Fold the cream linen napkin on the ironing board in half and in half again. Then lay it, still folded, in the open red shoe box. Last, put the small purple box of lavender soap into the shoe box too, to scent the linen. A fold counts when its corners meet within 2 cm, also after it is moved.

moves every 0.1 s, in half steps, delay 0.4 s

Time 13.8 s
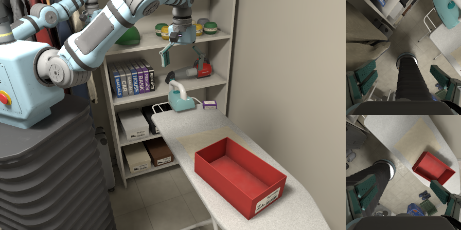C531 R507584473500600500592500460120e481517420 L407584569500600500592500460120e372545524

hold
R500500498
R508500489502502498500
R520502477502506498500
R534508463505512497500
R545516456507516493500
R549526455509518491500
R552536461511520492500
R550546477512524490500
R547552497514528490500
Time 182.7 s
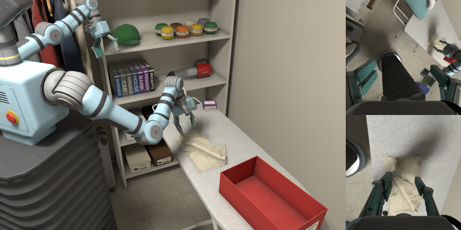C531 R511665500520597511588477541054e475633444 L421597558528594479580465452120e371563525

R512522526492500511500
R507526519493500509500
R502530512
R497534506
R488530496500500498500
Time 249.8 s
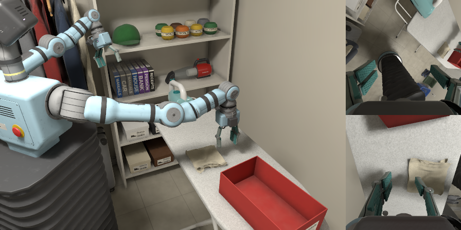C531 R551663468505600501407505464058e495614442 L421609558528594479580465452120e371576525

R478550509
R494538501
R498532500500500502500
R500528498
R500518498499502506500
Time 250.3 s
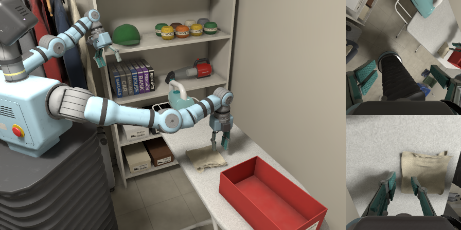C531 R544673471501600500405501468038e492622441 L421609558528594479580465452120e371576525

R494508499496500512492
R490502499497498510500
R490502499497500506486
R492502497
R490502497499500504490
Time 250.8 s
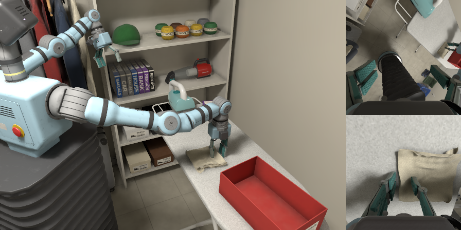C531 R543681471499600500405499468038e491622444 L421609558528594479580465452120e371576525

R490502497500500502490
R490502497500500502493
R491504495500500498494
R491504495501500496500
R492504497501500496500
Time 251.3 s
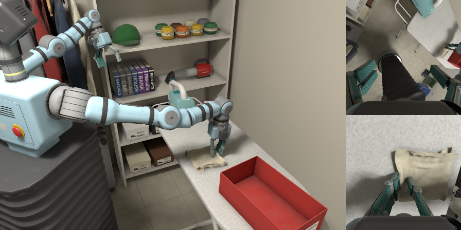C531 R542681471493600498405492469020e492619446 L421609558528594479580465452120e371576525

R494506499503500496500
R496506499
hold
R498504500500500500500
hold
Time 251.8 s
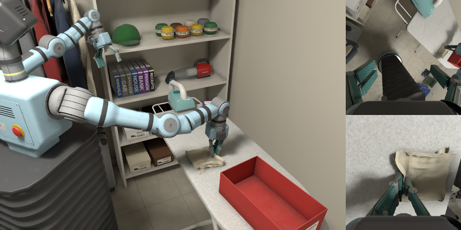C531 R539681470495600498405495469004e491625441 L421609558528593479580465452120e371576525

hold
hold
R496488497500500502500
R494474497
R494464497500500502495
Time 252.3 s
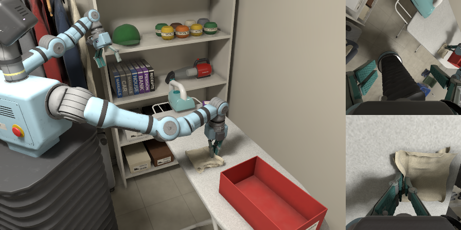C531 R539681470497600499405497468004e490627439 L421609558528594479580465452120e371576525

R494462497
R494464499
R494470499
R496484497
R498496498
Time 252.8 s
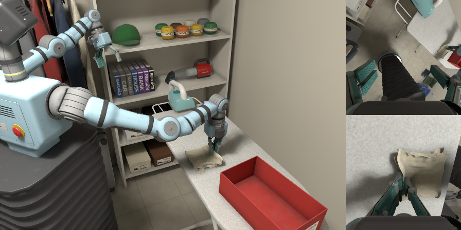C531 R538677470496600498405496468003e491626437 L421610558528594479580465452120e371576525

R500500500
hold
R500500500498500500500
hold
R498498500 L500498500
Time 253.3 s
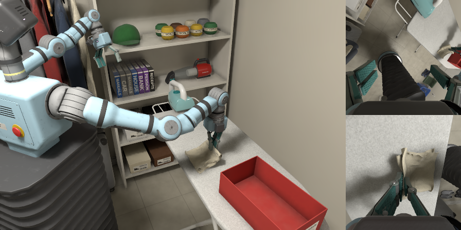C531 R537671470495600498405495468002e492624436 L421609558528594479580465452120e371576525

R498488500e500490500 L500490500e498482498
R500472500e500472500 L500472500e500470500
R500458500e500456500 L500456500e500456500
R498452500e500452500 L498452500e500450500
R498454500e500454500 L498456500e500454500
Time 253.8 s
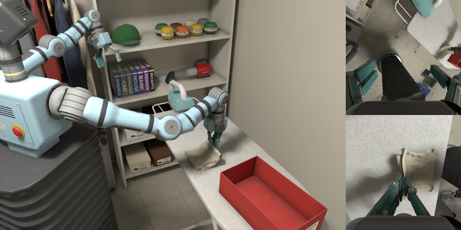C531 R537671470495600498405495468002e492624437 L421609558528594479580465452120e371575525

R500466500e500462500 L500464502e500466500
R500484500 L500482502
hold
hold
hold
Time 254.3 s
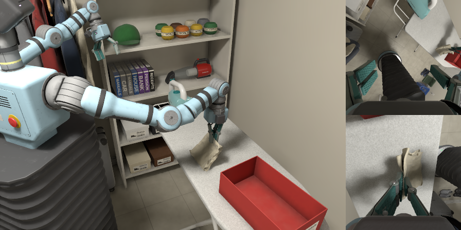C531 R537660470495600498405495469002e492614437 L421599558528594479580465452120e370564525

hold
R495482495509500497500
R491464491513500492500
R488450486514500490500
R488444486511498492500
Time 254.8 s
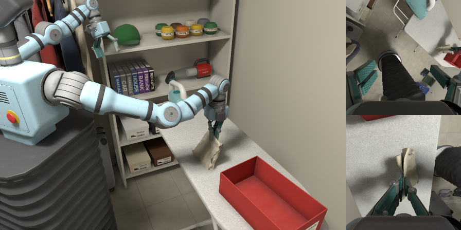C531 R538658470495600498405495469002e492612437 L421597558528594479580465452120e370562525

R494438487507488491500
R500434488503478490500
R508430489505470491500
R514428488507466493500
R519430481507464497500
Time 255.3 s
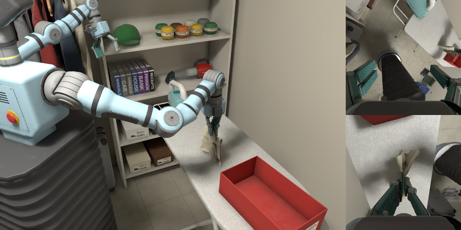C531 R536649467504600506405506468002e494609422 L421597558528593479580465452120e370562525

R522440473506464499500
R525452465508464499500
R529464456508466501500
R532480446508466503500
R535490439504466501500
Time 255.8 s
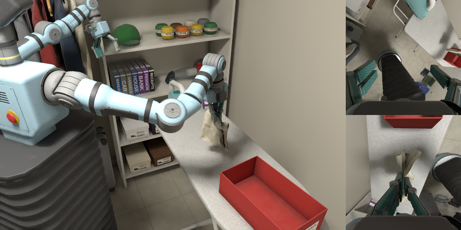C531 R538630464508599514418514445002e497599416 L421597559528593479580465452120e370562525

R536496437495468495500
R536498437487468490500
R533500438482468487500
R533500440480470487500
R531500444478472487500
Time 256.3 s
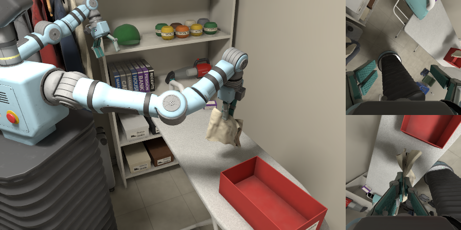C531 R546622451500597523440518422002e498591413 L421597558528593479580465452120e370561525

R530500446473472488500
R528500450471474490500
R525500453469476489500
R525502457469478489500
R525502457469478489500
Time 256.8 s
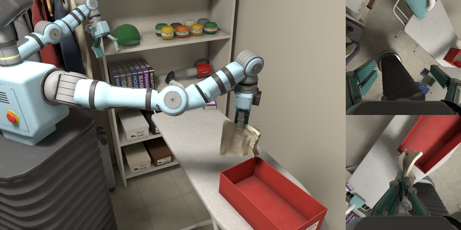C531 R555622436502599513463513408002e499587417 L421597558528593479580465452120e370561525

R524502459469478489500
R525504457469478491500
R525504455469478493500
R525506453469478493500
R525506453468476495500
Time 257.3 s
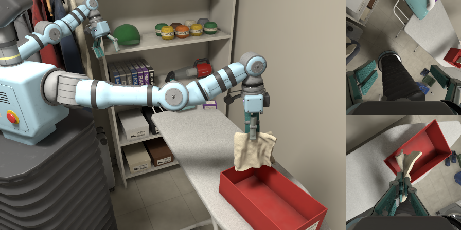C531 R562623422511599488488490401002e499586421 L421597558528594479580465452120e370561525

R525506453470476496500
R525506451470478496500
R525506451470478496500
R526508449470476498500
R528508446469476502500
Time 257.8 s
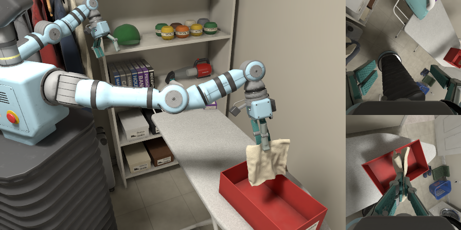C531 R568625410521592466507464407002e499588421 L421597558528594479580465452120e370561525

R528508446471478502500
R527508452473480502500 L500500500
R521504465480484501500
R515502480486490500500 Le502508502
R508498489492494497500
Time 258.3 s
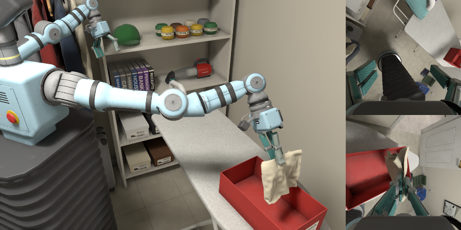C531 R574627397530581450524443421002e498591418 L421597558528593479580465452120e370561525

R502498498496498497500
R500498500
hold
hold
hold
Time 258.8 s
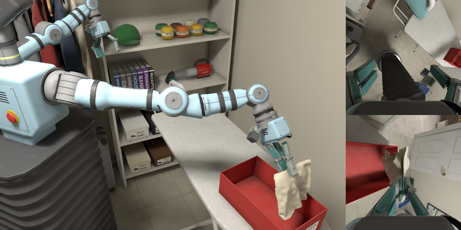C531 R579629387536573441535431437002e498590419 L421597558528594479580465452120e371562525

hold
hold
hold
hold
hold
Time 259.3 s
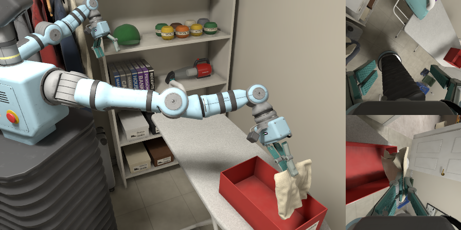C531 R579629387536572441535431437002e498591419 L421597558528594479580465452120e371562525

hold
hold
hold
hold
hold
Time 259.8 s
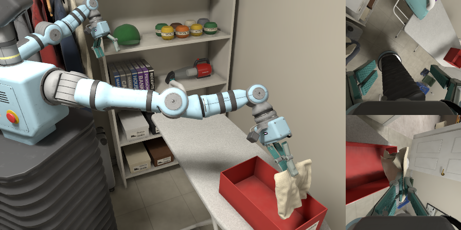C531 R579629387536572441535431437002e498591419 L421597558528594479580465452120e371562525

hold
hold
hold
hold
hold
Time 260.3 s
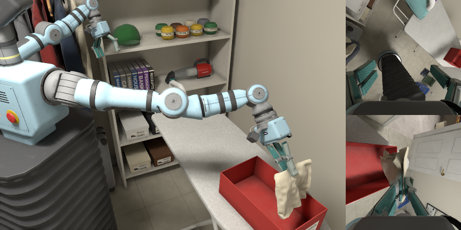C531 R579629387536572441535431437002e498591419 L421597558528594479580465452120e371562525

R500522498499498494500
R500546498499496490500
R501564496503494492500
R499568496509496497500
R498568502512496500500
R492564511516496502500
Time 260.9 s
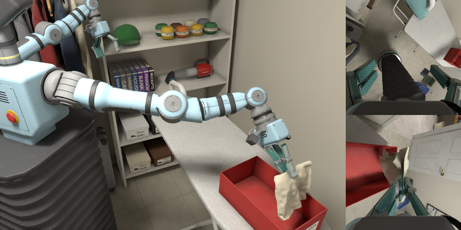C531 R580632387539570440533429438002e498593417 L421597559528593479580465452120e371562525

R486556524517498507500
R479546535515500508500
R473544547516500513500
R471542548518498515500
R473540548524498516500
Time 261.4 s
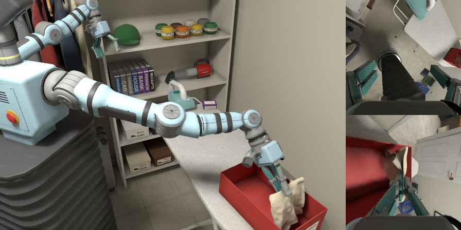C531 R579650388542575448534434433002e495600410 L421597558528594479580465452120e371562525

R473540545530498517500
R474538539534498517500
R477534535536496514500
R477532533537496512500
R477532531537496510500
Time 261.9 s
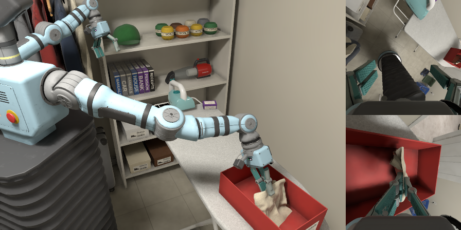C531 R572662400533587463541452423002e495603411 L421597558528594479580465452120e371562525

R482528528535496507500
R485522522529496506500
R487520520519496505500
R487520520510498501500
R485520522506500501500
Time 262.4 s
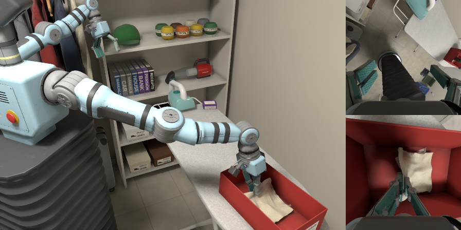C531 R566672409523597494547483414002e494603409 L421597558528594479580465452120e371562525

R485518520
R490510513
hold
hold
hold
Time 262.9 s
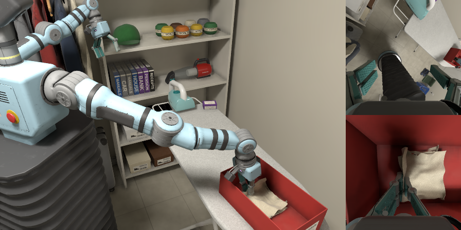C531 R563677415521598507549496413002e493605407 L421597558528594479580465452120e371562525

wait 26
R500498500500500500511
R500496500500500500524
R498494500
R498496500500500500532
R500496500
R500494500
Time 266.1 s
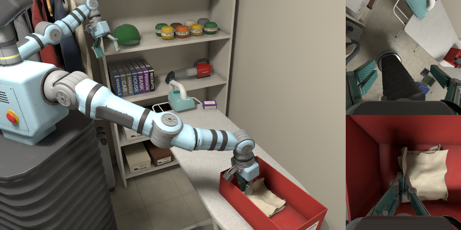C531 R562678416521598508549497413002e493605406 L421597558528594479580465452120e371562525

R500480502499500504500
R499466506497500508500
R499456508497500508500
R501454510
R502458510
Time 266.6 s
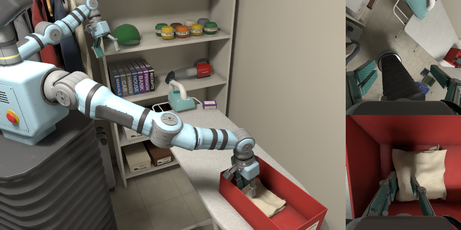C531 R562677416520598508549497413035e493605405 L421597558528594479580465452120e371562525

R503468509
R501480504
hold
hold
R500500500
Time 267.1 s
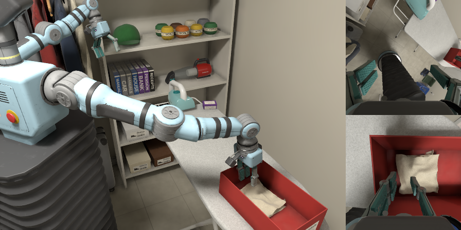C531 R563666419516598506549497413035e494600406 L421597558528594479580465452120e371562525

hold
hold
R492500511501500506500
R485500522502498510500
R480500527502498510500
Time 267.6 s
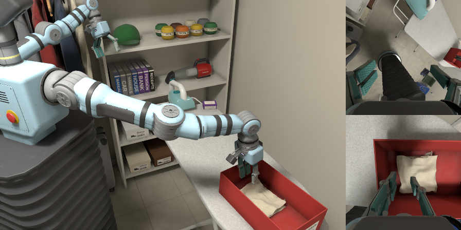C531 R563664419516598506549497413035e495599406 L421597558528594479580465452120e371562525

R479500531501498510500
R479498531499498510500
R477500535499498510500
R475500533499498508500
R477500535501498508500
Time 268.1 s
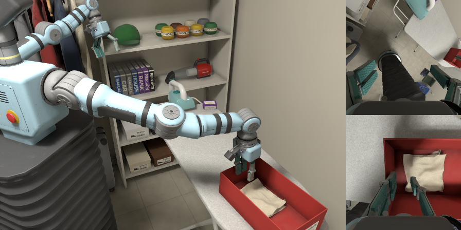C531 R560664423511599508550501413035e495600409 L421597558528594479580465452120e371562525

R477500533501498506500
R477500533501498504500
R477500531499498504500
R477500533
R477498531502498502500
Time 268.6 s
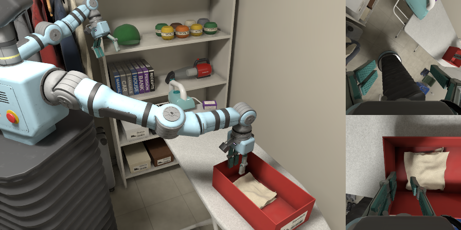C531 R554664432502600507551505414034e495602412 L421597558528594479580465452120e371562525

R477498529
R477498531
R477500531502498502500
R477500531504498503500
R477500533506498503500
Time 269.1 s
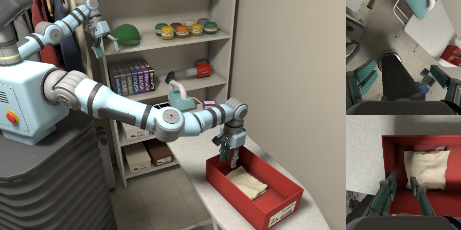C531 R549664441500600506553505415034e494604411 L421597558528594479580465452120e371562525

R479500531506498503500
R482500528506498503500
R487500516
hold
hold
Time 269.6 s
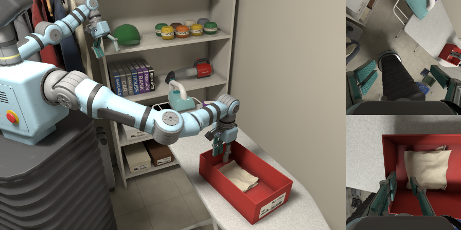C531 R543664449499600509554508416034e494605410 L421597558528594479580465452120e371562525

hold
R507494491498500500500
R515488482494500499500
R517488478494500499500
R515492482494500497500
R511494483494494497500
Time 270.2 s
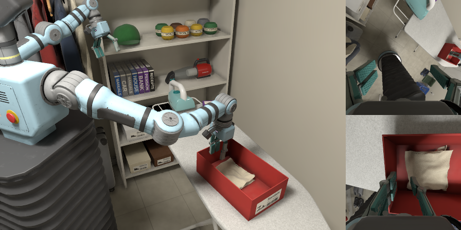C531 R541664452498599511554510417035e493606410 L421597558528594479580465452120e371562525

R508496487496486497503
R510498485494476497500
R515498484492470497503
R517498482492466497500
R517496478493464495500
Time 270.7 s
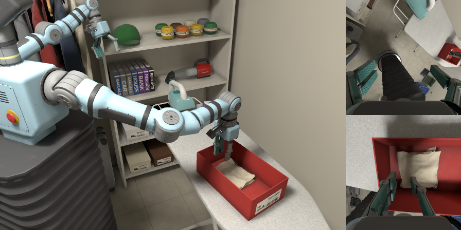C531 R544662447499600507555506417035e494605412 L421597558528594479580465452120e371562525

R517496478493464495500
R517496478493464495503
R515498478493462495500
R517498478493464495500
R517496478493464495500
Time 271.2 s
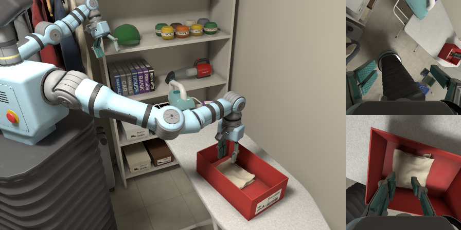C531 R549661442500600501577500436039e495605415 L421597558528594479580465452120e371562525

R517496480493464495503
R517496478493464495500
R518496476495464495500
R517498478497464495500
R515500478497464495504
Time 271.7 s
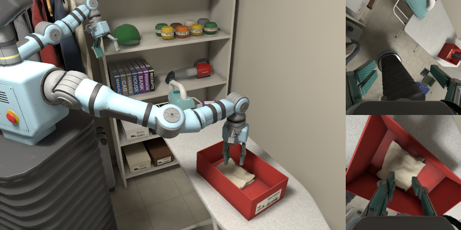C531 R553660436505600496594494466042e495604415 L421597558528594479580465452120e371562525

R515500478495464495500
R517500478495462495500
R517504478495464495500
R520508477495464495511
R529518468493464491500
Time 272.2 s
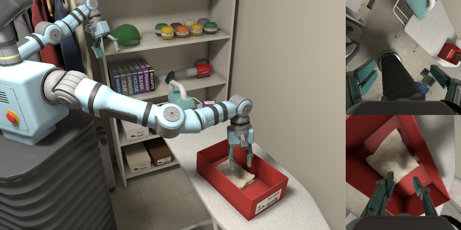C531 R557660431510599494599490496047e495602413 L421597558528594479580465452120e371562525

R536530459494466487511
R536534461496470483500
R534536465497474481500
R526528476498480484500
R517518484500488488500
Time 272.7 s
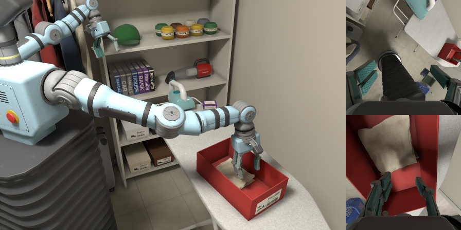C531 R562662425516598494594486531060e495602412 L421597558528593479580465452120e371562525

hold
R502500498498500498503
hold
hold
hold
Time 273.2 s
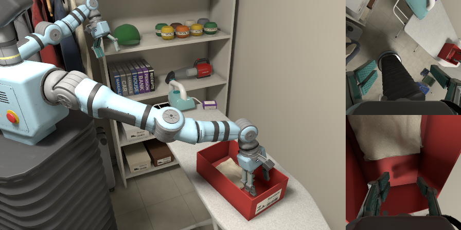C531 R571670416530595497581476553068e494604410 L421597558528594479580465452120e371562525

hold
R498500502498494500500
R497500506496488499495
R497498510494482501500
R494496513490476502493
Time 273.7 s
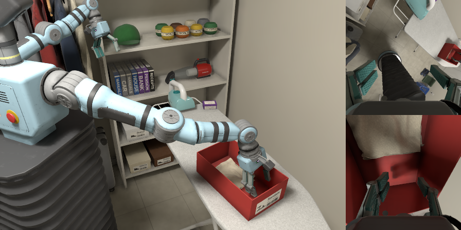C531 R571671415532595497580475554071e494604410 L421597558528594479580465452120e371562525

R494496515488472502500
R493498517488470502496
R493498517488470502500
R493498517488468502497
R493498517487468504500
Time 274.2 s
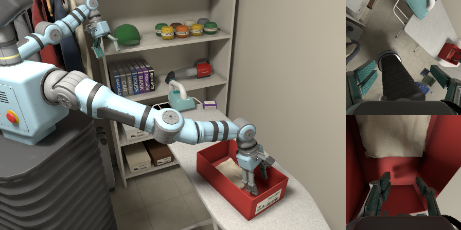C531 R570670418532595496571479568063e494604410 L421597558528594479580465452120e371562525

R495498518487468504500
R495500519490468502500
R495502519490468502497
R495504519490468502500
R497504522489468504500
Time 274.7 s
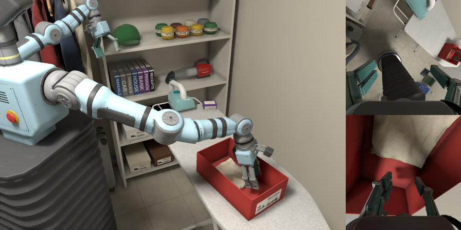C531 R569670422531595493548491587056e494605410 L421597558528594479580465452120e371562525

R499506522490468502500
R499506522490470502497
R497506518491474503500
R498504514494478501500
R501502510496486501500
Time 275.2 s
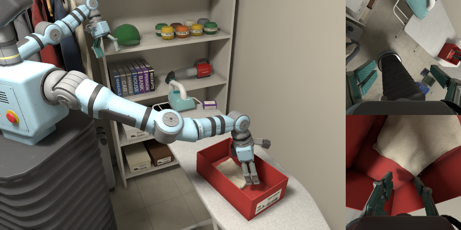C531 R568671428530595493520501598053e494607414 L421597558528594479580465452120e371562525

R499502506496492501500
R499502504498496500500
R500500500
hold
hold
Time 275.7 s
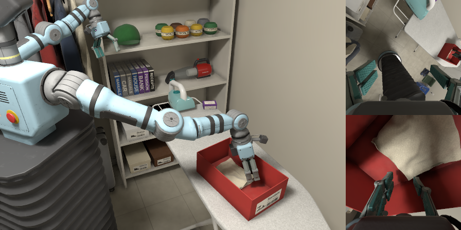C531 R568672432530595493500508600050e493609418 L421597558528594479580465452120e371562525

R496494497502506502500
R493488495502514502496
R491482495501520504500
R487480492503526505495
R483476489503530507500
